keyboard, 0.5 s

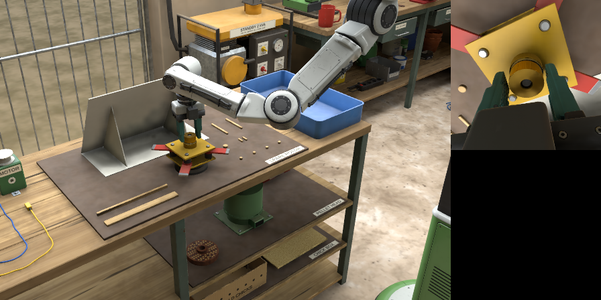R -123 776 1439, 0 100 0, -91 0 -42, 47. Base. Camera 903, 0 50 87, 100 1 0

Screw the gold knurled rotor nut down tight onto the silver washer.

> r1 x19
